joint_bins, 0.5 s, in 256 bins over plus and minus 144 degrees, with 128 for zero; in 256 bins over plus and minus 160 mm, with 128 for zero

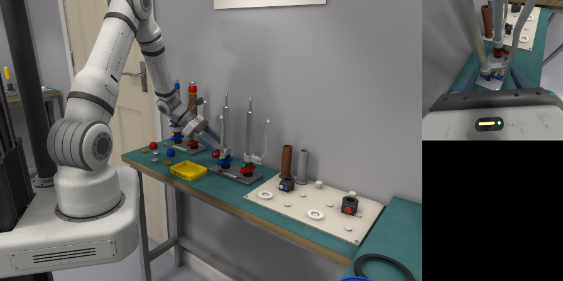R joints -58 33 123 105 -54 -30, 443 289 99, 69 -37 -62, -47 -88 0, 81. Torso joints 419. Camera 223 -719 499, 18 92 -35, 98 -20 0

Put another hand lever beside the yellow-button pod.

128 120 132 131 126 120 56 128
